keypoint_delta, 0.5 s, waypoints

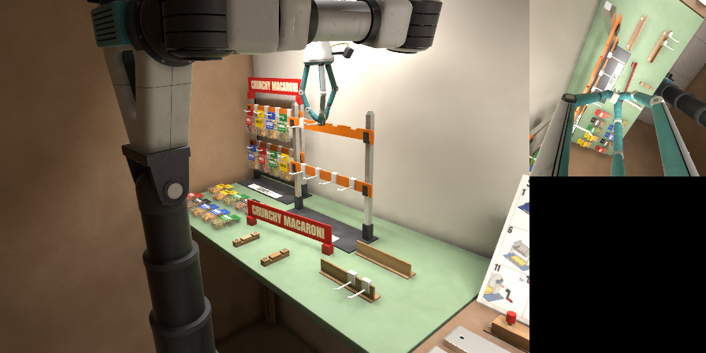R 143 200 1082, 0 100 -2, -83 -1 -56, 8, tips 0 -17 200, 6 3 200, -6 4 200. Base. Camera 572, -2 32 95, 100 6 0

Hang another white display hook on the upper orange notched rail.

R501484591492499499505499506t500508498i498493498m502494499 B500500500
